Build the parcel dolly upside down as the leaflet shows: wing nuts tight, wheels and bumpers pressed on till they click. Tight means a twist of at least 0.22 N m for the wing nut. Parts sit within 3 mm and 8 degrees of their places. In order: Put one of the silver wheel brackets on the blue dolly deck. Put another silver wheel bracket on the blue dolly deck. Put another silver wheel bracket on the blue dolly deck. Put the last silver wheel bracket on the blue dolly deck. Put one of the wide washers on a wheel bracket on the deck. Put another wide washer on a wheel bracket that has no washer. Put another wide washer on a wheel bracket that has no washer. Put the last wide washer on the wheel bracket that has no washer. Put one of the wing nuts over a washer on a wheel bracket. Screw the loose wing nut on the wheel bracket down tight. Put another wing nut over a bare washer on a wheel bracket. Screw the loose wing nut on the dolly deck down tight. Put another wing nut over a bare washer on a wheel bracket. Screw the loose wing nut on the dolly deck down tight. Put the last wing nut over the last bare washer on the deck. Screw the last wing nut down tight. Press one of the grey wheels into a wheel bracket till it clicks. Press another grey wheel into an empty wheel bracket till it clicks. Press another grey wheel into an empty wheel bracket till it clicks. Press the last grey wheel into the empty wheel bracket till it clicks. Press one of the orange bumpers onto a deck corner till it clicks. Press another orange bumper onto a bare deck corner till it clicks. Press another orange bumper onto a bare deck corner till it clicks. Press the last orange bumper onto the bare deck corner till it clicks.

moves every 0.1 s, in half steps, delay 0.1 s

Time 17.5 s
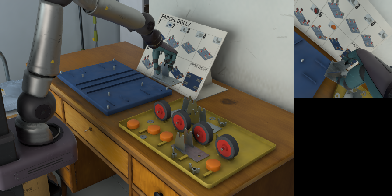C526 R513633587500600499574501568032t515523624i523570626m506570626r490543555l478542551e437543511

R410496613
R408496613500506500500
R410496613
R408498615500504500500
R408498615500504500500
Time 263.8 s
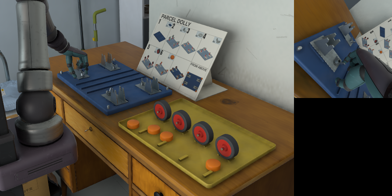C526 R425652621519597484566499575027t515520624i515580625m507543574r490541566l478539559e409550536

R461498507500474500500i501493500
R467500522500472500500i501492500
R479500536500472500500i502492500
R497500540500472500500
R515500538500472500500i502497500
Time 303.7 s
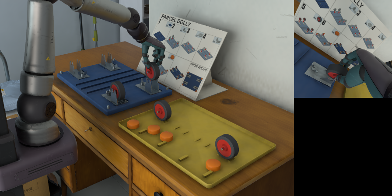C526 R505631593501600501581499558020t515529624i523564626m505564625r490543556l478542551e426543516

R501546496
R498540498
R498532498
R498526498500500500500
R501522496
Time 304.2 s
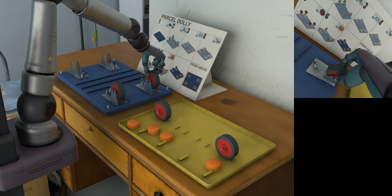C526 R505640593501600501581499559020t515529624i523564626m505564625r490543556l478542551e428544520

R501520496
R501518496
hold
hold
R499510496
R499502496
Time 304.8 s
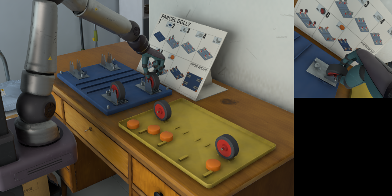C526 R505641593501600501581498559020t515528624i523563626m505563625r490543556l478542551e429545521

R501496496t502526491m500490496
R501490496
hold
hold
hold
hold
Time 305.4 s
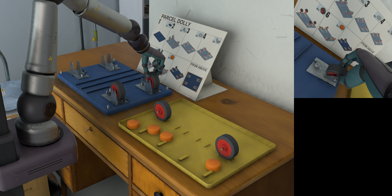C526 R505641593501600501581499559021t515528624i523563626m506564625r490543556l478542551e429545521

R501490496t501514497i499492498m500495498
Rt500499500i500499500m500499500
R501490496t500498500i500502500m500502500
Rt500496499i500504499m500504499
Rt500493499i500510499m500508499r500499502l500499501
Rt500494500i500508499r501497503l500500503
Rt500498501i500504500r500498506l500499504
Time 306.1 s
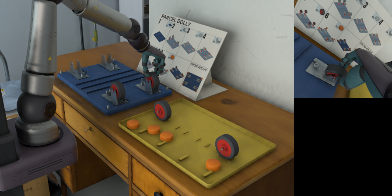C526 R505640592501600501581499559031t515523624i524569626m506569625r490542556l478542551e428544520

Rm500501501r500499504
R498494498i500499500l501498504
R503476494t500501500r500500502
R510454485r500500502l501499503
R529438462r500500502
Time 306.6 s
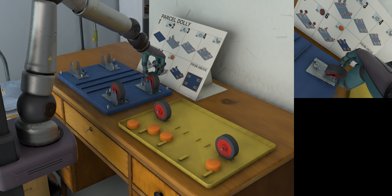C526 R505639592501600501581499559037t515521625i524573625m506573626r490540562l478539557e428544520

R551434436500498500500t500498500i500502500m500502500r500500502l500500502
R570444415r500500502l500500501
R582458400r500500502
R587474391500498502500
R590484387500498500500
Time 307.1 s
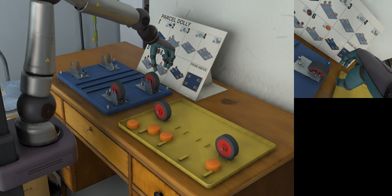C526 R515628581501600500580499560040t515520625i524574625m506575626r490540566l478539560e429543512

R590490385500498500500
R589496383500498500500
R585498378500498500500
R581498376500498500500
R576498373500496500500
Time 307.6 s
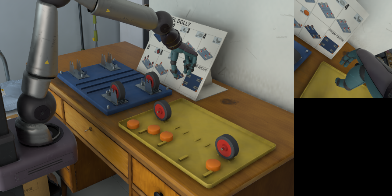C526 R533626558500600500580500561040t515519625i524574625m506575626r490540566l479539560e436543508

R570498370
R564500367
R558500367500498500500
R551500364
R545498361500498500500
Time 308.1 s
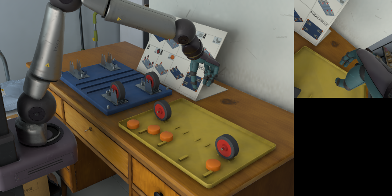C526 R547626533500600500578500562040t515519625i524574625m506575626r490540566l479539560e445545503

R539500358500498500500
R535502357
R531508357500498500500
R529518359500498500500
R528534367
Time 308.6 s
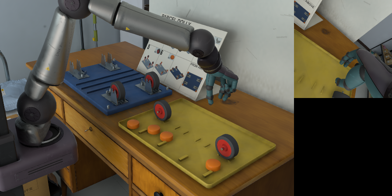C526 R555627505500600500577500563040t515519625i524575625m506575626r490540566l479539560e453548495

R524552382500498500500e554532459
R516562411
R510562443
R504544472
R500524488
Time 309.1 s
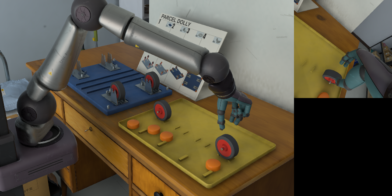C526 R560636484499600500577500564040t515519625i524574625m506575626r490540566l479539560e462554487

hold
hold
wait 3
R498498502
R495498503
hold
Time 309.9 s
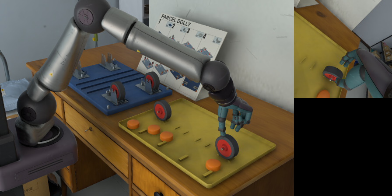C526 R560640482499600500577500564040t515519625i524574625m506575626r490540566l479539560e464555486

hold
hold
hold
R498508500
R498518498
R498530498500500498500
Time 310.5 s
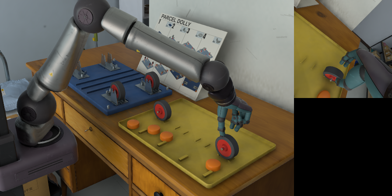C526 R560640483499600500577501564040t515519625i524574625m506575626r490540566l479539560e463555486

R498536498500502498500
R498536498
R498532500
R498520500
hold
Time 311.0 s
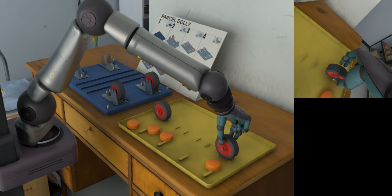C526 R560647482500600500577500564040t515519625i524574625m506575626r490540566l479539560e465556485

hold
hold
Rt500507500i500494500m500493500
Rt500513500i500488500m500487500
Rt500512500i500488500m500487500
Rt501505499i500497500m500497499
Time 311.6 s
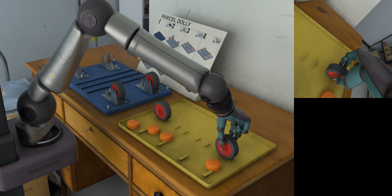C526 R560648482500600500577500564028t515526625i524568626m506568626r490540566l479539560e466557485

Rt501513496i499496498m500496497r500501498l500500498
Rt502523492i498492497m500492495r500500497l501500497
Rt502525491i498489496m500489495r500500497
Rt502524491i498486496m500487495r500500497l501501497
Rr500500497
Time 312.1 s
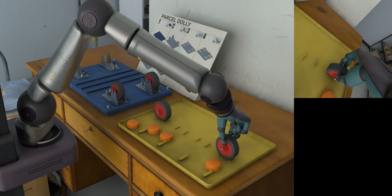C526 R560648482500600500577500564021t515530624i523566625m506566625r490540563l479539557e466557485

Rr500500497l500500498
Ri499487496m499487495r500500497l500500498
hold
Rr500501497l500501498
R498494500
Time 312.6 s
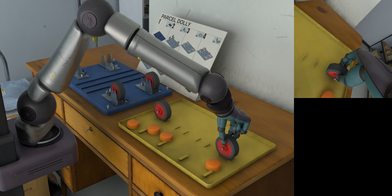C526 R560648482500600500577500564021t515530624i524565625m507565625r490540559l479540553e466557485

R496474501
R495448505t503524491r499501499l500501499
R487416518
R477394533
R462390557r500502499
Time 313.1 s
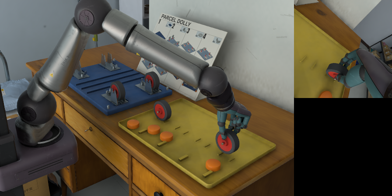C526 R560642483500600500577500564021t515530624i524565625m507565625r490542557l478542551e463555486

R449398578
R438416599
R431432610500502500500
R426450617
R425462621
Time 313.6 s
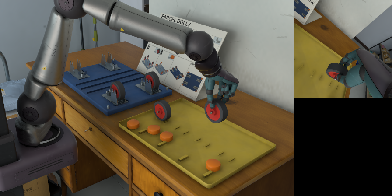C526 R551623499500600500577500563020t515530624i524565625m507565625r490543556l478542551e448546493

R423474623
R423480625
R423488625
R422492627500502500500
R420496626
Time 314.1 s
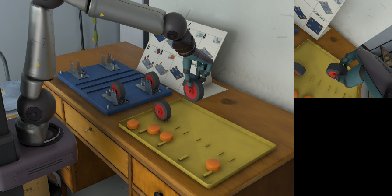C526 R536618523500600500578500563020t515530624i524565625m507565625r490543556l478542551e432541498

R421496624
R423496625
R423498625
R423498625500502500500
R423498625
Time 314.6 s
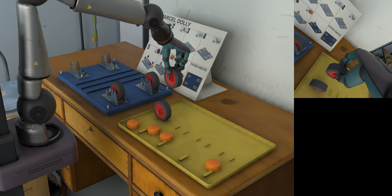C526 R521618548500600500578500562020t515530624i524565625m507565625r490543556l478542551e422540498

R422498627
R423498625502502500500
R422498627
R423498625
R423498625
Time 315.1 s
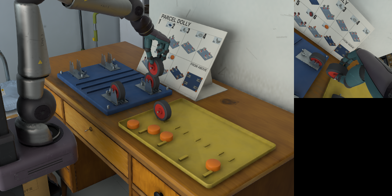C526 R506618574500600500579500561020t515530624i524565625m507565625r490543556l478542551e421540500

R423498625
R423498625500502500500
R423498625
R423498625
R423498625502502500500
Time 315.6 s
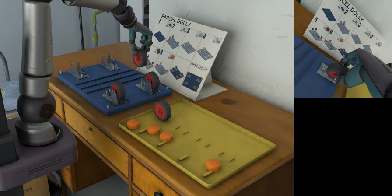C526 R491618599500600499580500560020t515530624i524565625m507565625r490543556l478542551e426541508

R421498624
R421498624502502500500
R421500624
R423500623
R423502623500502500500
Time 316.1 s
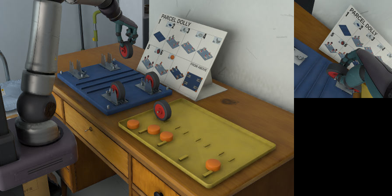C526 R475618624500600500580500559020t515530624i524565625m507565625r490543556l478542551e429545523

R423504623
R423508623
R423514623
R425520619502502498500
R428528611
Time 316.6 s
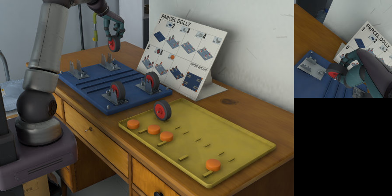C526 R460619649500600499581501559020t515530624i524565625m507565625r490543556l478542551e429555544

R444538589
R459542563
R477532533
R488516515
hold
